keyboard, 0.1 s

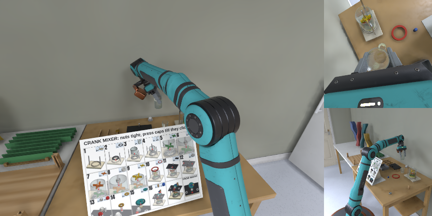R -17 374 818, 50 87 -4, -6 0 -100, 51. Base. Camera 1393, 0 47 88, 100 1 0

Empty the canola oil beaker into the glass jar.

> x10
